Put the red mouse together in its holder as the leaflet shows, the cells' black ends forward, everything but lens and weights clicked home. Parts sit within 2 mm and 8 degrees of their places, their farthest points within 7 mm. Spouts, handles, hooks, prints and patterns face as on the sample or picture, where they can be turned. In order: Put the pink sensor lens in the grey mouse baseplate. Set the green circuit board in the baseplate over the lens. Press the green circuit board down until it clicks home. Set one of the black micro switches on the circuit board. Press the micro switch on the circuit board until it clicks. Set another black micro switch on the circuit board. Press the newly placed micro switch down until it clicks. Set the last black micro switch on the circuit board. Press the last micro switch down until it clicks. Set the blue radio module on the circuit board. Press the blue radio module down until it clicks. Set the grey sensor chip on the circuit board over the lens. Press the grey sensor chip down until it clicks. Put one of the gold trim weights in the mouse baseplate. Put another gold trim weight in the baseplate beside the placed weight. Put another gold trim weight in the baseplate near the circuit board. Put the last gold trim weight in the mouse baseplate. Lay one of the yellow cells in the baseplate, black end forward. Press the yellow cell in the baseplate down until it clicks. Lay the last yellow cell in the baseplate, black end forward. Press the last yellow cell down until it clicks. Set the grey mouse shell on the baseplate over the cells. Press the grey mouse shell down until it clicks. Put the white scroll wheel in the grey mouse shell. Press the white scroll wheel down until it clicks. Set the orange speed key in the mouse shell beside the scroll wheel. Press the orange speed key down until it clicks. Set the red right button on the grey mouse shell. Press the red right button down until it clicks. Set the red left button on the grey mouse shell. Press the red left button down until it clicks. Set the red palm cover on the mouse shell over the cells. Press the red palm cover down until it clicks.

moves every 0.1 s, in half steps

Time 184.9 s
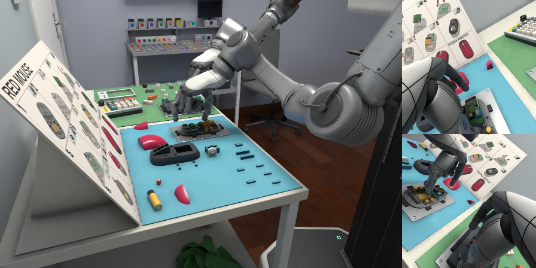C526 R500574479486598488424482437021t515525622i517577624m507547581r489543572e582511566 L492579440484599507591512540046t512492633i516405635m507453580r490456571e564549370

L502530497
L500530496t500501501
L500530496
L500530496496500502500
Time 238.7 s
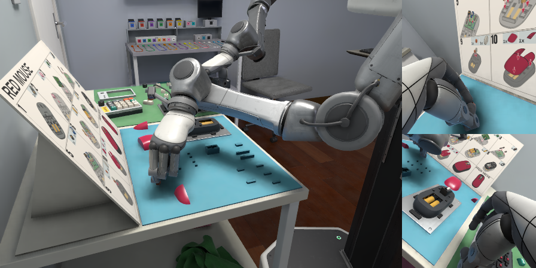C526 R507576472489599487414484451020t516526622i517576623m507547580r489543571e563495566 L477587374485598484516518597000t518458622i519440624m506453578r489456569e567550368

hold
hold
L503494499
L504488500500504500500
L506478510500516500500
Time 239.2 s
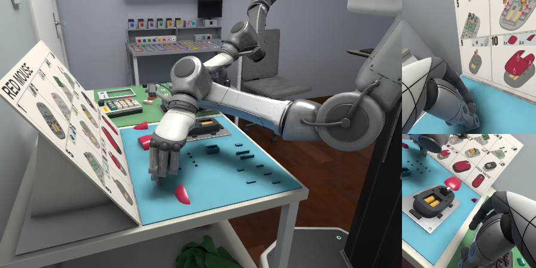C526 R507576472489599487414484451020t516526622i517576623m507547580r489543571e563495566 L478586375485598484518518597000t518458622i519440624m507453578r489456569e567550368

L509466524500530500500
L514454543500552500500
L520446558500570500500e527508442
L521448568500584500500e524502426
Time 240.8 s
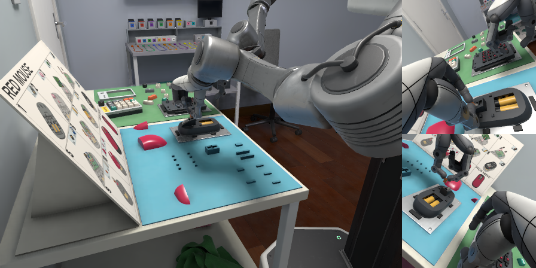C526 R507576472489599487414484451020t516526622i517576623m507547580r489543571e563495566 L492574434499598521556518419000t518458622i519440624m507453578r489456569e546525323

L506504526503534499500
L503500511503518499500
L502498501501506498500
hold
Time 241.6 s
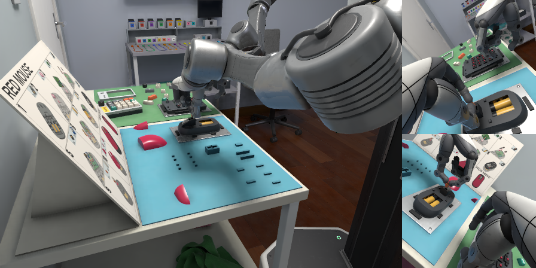C526 R507576472489599487414484451020t516526622i517576623m507547580r489543571e563495566 L493575437503598522547518414000t518458622i519440624m507453578r489456569e539518324

hold
L500502500
L501504498
hold
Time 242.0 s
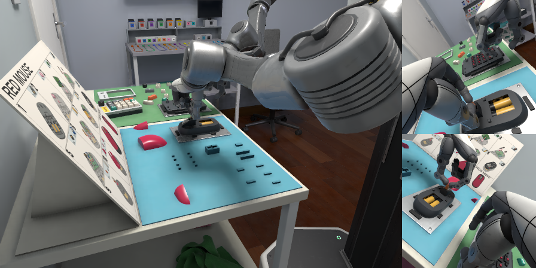C526 R507576472489599487414484451020t516526622i517576623m507547580r489543571e563495566 L492576437503598521548517414000t518458622i519440624m507453578r489456569e539518325

L503502499
L503502499
hold
Lt500498501i500502501m500500503r500500503
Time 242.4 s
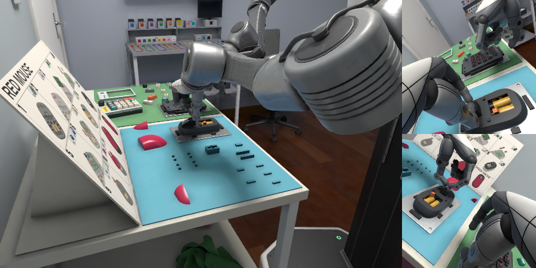C526 R507576472489599487414484451020t516526622i517576623m507547580r489543571e563495566 L492577437503598521548517414000t518458622i519441623m507453577r489456569e539519325

Lt499500500i499500500
Lt500499500i500501500m500500501r500500501
Lt500499499i500502499m500500499r500500499
Lt500501500i500499500m500500499r500500499
Lt499505500i499495500m500500501
Lt499507500i499493500r500500501
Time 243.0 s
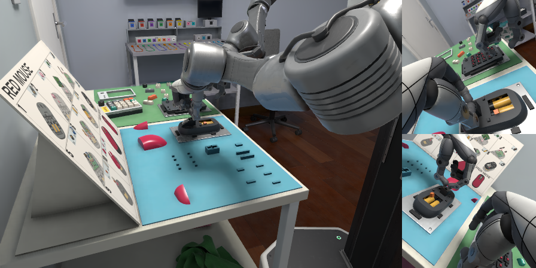C526 R507576472489599487414484451020t516526622i517576623m507547580r489543571e563495566 L492577437503598521548517414000t518458622i519440623m507453579r489457570e539519325

Lt499506500i499494500
hold
hold
L503496499t500501500
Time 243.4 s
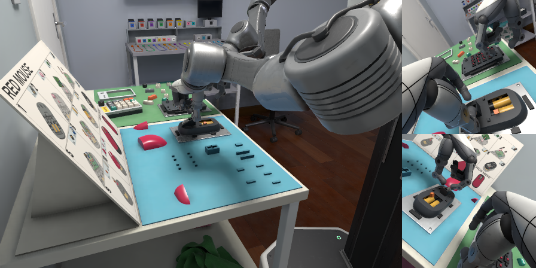C526 R507576472489599487414484451020t516526622i517576623m507547580r489543571e563495566 L492577437503598521548517414004t517464622i518435623m507453580r489457571e539519325

L503492499
L501488498
L501488498
hold
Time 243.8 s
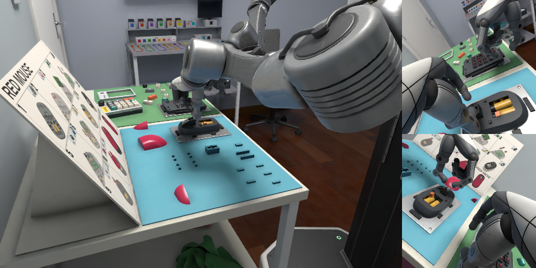C526 R507576472489599487414484451020t516526622i517576623m507547580r489543571e563495566 L492575437503598521548517414004t517464622i518435624m507453580r489457571e538518325

hold
hold
L504498498501494498500t500501500i500499500
L506498497502484497500
L510498499503472495500
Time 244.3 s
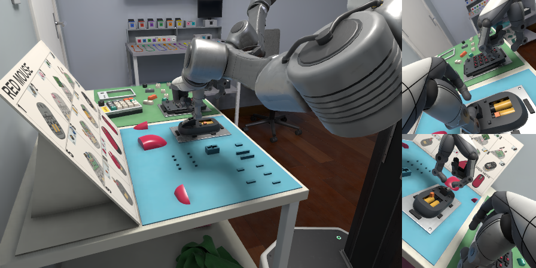C526 R507576472489599487414484451020t516526622i517576623m507547580r489543571e563495566 L493575437504597522552517417005t517465622i519434623m507453580r489457571e541520325

L512496500504460493500i500499500
L514496496508450491500
L515496497509444492500e582578534
L516498496509440492500e587578546
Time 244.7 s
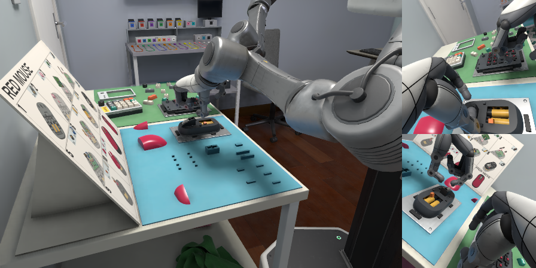C526 R507576472489599487414484451020t516526622i517576623m507547580r489543571e563495566 L495574437503596527575516435006t517465622i519433624m507453580r489457571e555535329

L516498496509438492500e589576558
L515500497510438494500e591570566
L517502498512440495500
L517502498513440498500
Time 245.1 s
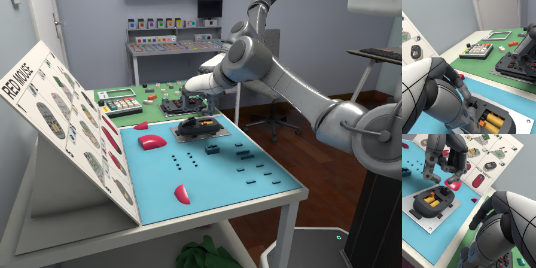C526 R507576472489599487414484451020t516526622i517576623m507547580r489543571e563495566 L498574436493593535597514480006t517465622i519433624m507453580r489457571e574550342

L518504497513438498500e585542581
L520510498513438498500e556526563
L519514499513440501500e529512542
L516518500511446504500e528510544
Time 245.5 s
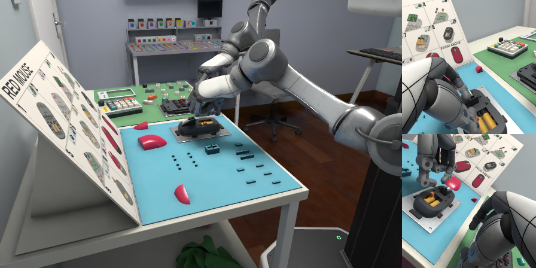C526 R507576472489599487414484451020t516526622i517576623m507547580r489543571e563495566 L501576436478590538596513525006t517465622i519433624m507453580r489457571e587556355

L514518499510452503500e536512553
L512514500506466501500
L509508501503478502500
hold
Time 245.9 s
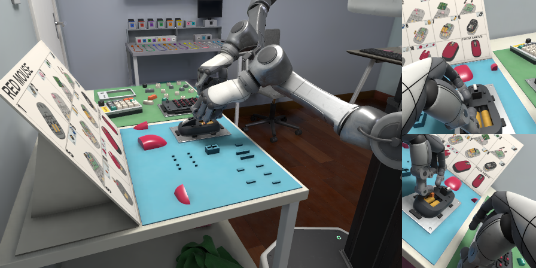C526 R507576472489599487414484451020t516526622i517576623m507547580r489543571e563495566 L502579436467588535586512550006t517465622i519433624m507453580r489457571e594558363

L504500498502496501500
hold
L501498498500500500500
hold
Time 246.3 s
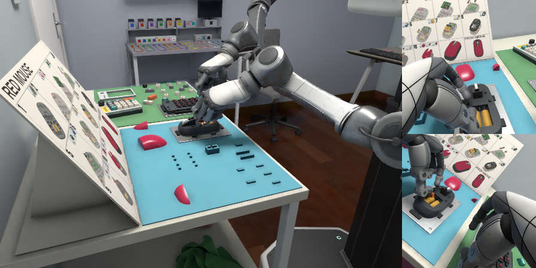C526 R507576472489599487414484451020t516526622i517576623m507547580r489543571e563496566 L502579436466587535585512551006t517465622i519433624m507453580r489457571e595558364

L501500498
L501504498
L501506498
L503508499
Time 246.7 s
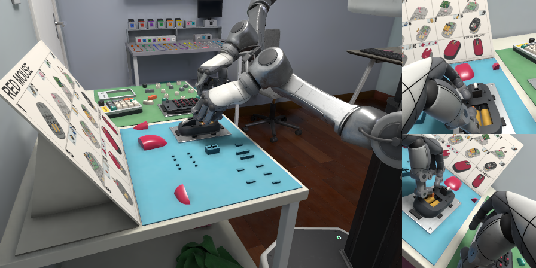C526 R507576472489599487414484451020t516526622i517576623m507547580r489543571e563496566 L502580436466587535585512551006t517465622i519433624m507453580r489457571e595558364

L503508499
L503508499
L502506497
L502504497
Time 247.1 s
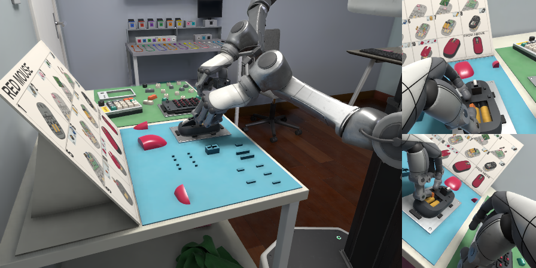C526 R507576472489599487414484451020t516526622i517576623m507547580r489543571e563496566 L502582436466587535585512551006t517465622i519433624m507453580r489457571e595558364

hold
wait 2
L503500499t500497500i500503500
Lt501496500i500505500
Lt501496500
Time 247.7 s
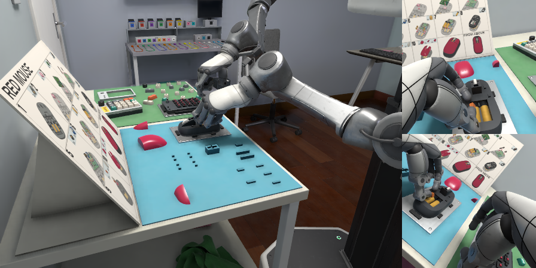C526 R507576472489599487414484451020t516526622i517576623m507547580r489543571e563496566 L502582436466587535585512551004t517464622i519434624m507453580r489457571e595558364

Lt501496500i501505500
Lt501496500i501505500
Lt501496500i501505500
Lt501496500i500505500
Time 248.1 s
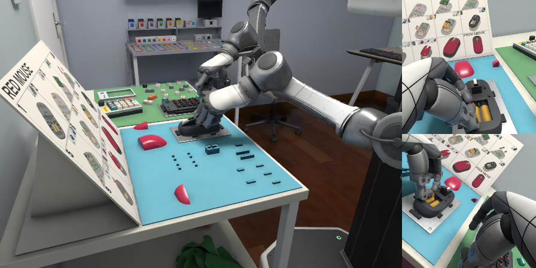C526 R507576472489599487414484451020t516526622i517576623m507547580r489543571e563496566 L502582436466587535585512551000t518459622i520441624m507453580r489457571e595558364

Lt499500500i500501500
Lt500499500i500501499m500500499r500500499
Lt500499499
Lm500500498r500500498
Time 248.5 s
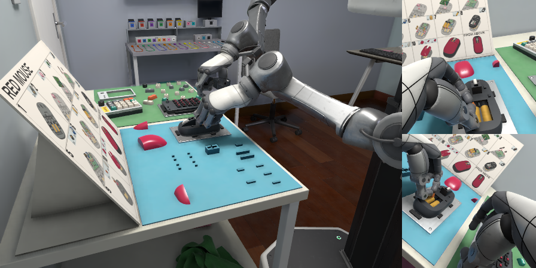C526 R507576472489599487414484451020t516526622i517576623m507547580r489543571e563496566 L502582436466587535585512551000t518459622i520441624m507453579r489457570e595558364

hold
hold
Lm500500499
hold
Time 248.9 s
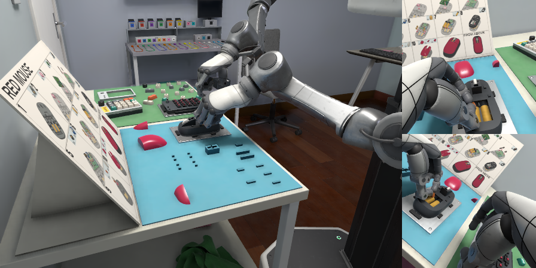C526 R507576472489599487414484451020t516526622i517576623m507547580r489543571e563496566 L502582436466587535585512551000t518459622i520441624m507453578r489457569e595558364

hold
hold
hold
L501498498
L502496497
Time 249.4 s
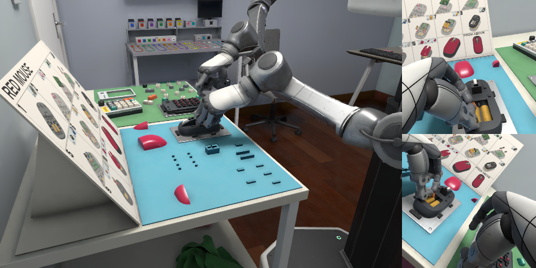C526 R507576472489599487414484451020t516526622i517576623m507547580r489543571e563496566 L502582436466587535585512551000t518459622i520441624m507453577r489457569e595558364

L502492497
L503490495
L503486495
L502484497498504499500
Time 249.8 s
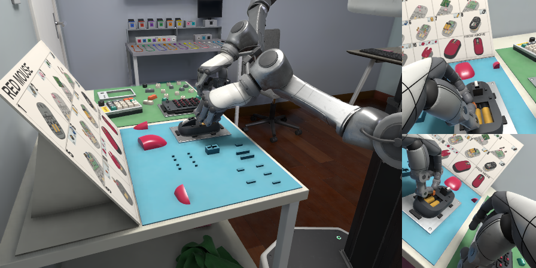C526 R507576472489599487414484451020t516526622i517576623m507547580r489543571e563496566 L503580436466587535585512551000t518459622i520441624m507453577r489457569e595558364

L499480497496512500500
L495480497496522500500
L490482497492536498500e456488449
L488484497489548498500e438480432
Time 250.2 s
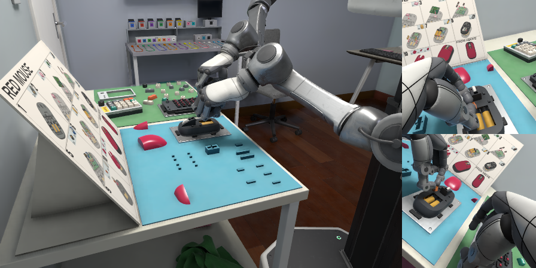C526 R507576472489599487414484451020t516526622i517576623m507547580r489543571e563495566 L502577436473589536592513537000t518459622i520441624m507453577r489457569e590557358

L487486499487556499500e427472423
L484488500487560499500e419464421
L484490500487562502500e413454419
L484492500487562502500e411446423
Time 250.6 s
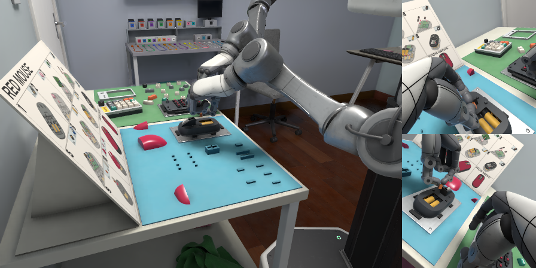C526 R507576472489599487414484451020t516526622i517576623m507547580r489543571e563496566 L499575436488593535599515494000t518459622i520441624m507453577r489457569e574549342

L487492499488562505500e409436429
L487494499489560507500e410428436
L487496499489560507500e409420445
L486498501489562507500
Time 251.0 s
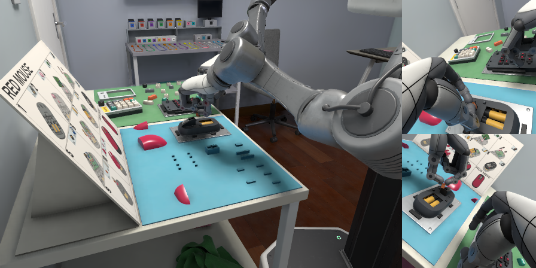C526 R507576472489599487414484451020t516526622i517576623m507547580r489543571e563495566 L496574436498596529586517451000t518459622i520441624m507453577r489457569e556535329

L486498501492562509500
L486498501494558510500
L489498498495550509500
L491498499496540507500
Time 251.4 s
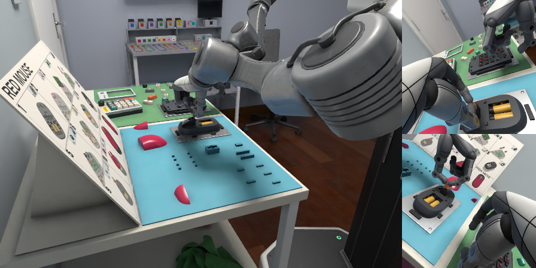C526 R507576472489599487414484451020t516526622i517576623m507547580r489543571e563495566 L493575437502597523557518420000t518459622i520441624m507453577r489457569e539518324

L494498499497526505500
L498498499499514502500
L501500498500506500500
L502500497
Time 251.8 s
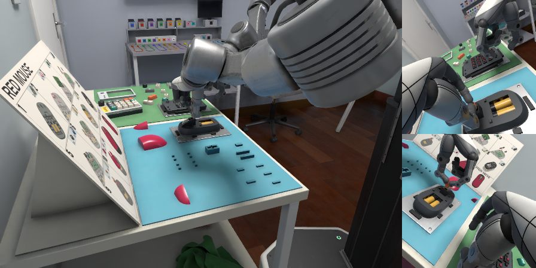C526 R507576472489599487414484451020t516526622i517576623m507547580r489543571e563495566 L492575437502598521546518413000t518459622i520441624m507453577r489457569e533510324

hold
hold
L502500501
hold
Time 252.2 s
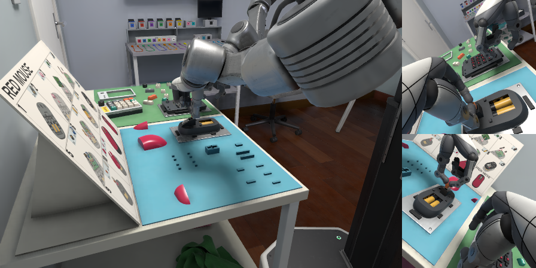C526 R507576472489599487414484451020t516526622i517576623m507547580r489543571e563495566 L492575437502598522546518413000t518459622i520441624m507453577r489457569e533510324

L502500501
L500500500
hold
L503500499
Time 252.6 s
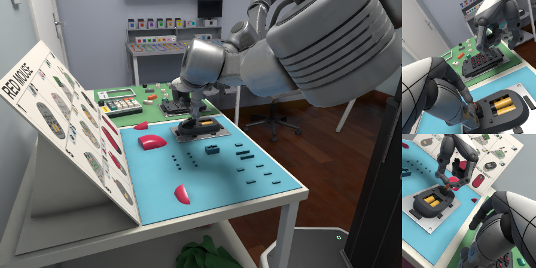C526 R507576472489599487414484451020t516526622i517576623m507547580r489543571e563495566 L492575437502598521546518413000t518459622i520441624m507453577r489457569e533510324

hold
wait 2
L504500498
L504502498
L501502498
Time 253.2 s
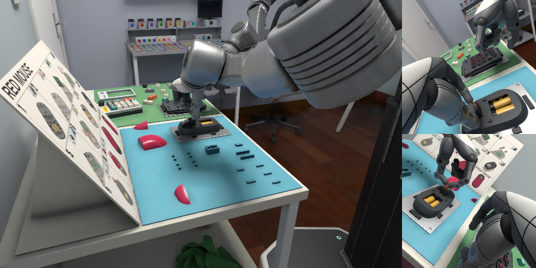C526 R507576472489599487414484451020t516526622i517576623m507547580r489543571e563495566 L492576437502598521546518413000t518459622i520441624m507453577r489457569e533511324

L501502498
hold
hold
hold
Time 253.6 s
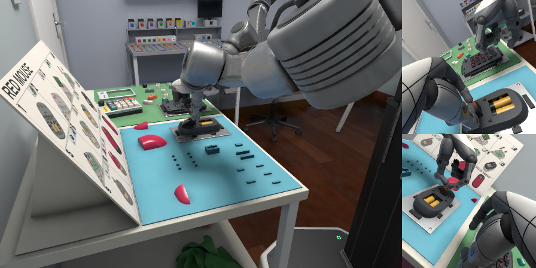C526 R507576472489599487414484451020t516526622i517576623m507547580r489543571e563495566 L492576437502598522546518413000t518459622i520441624m507453577r489457569e533511324

hold
Lt500501500i500501500
Li500499500
hold
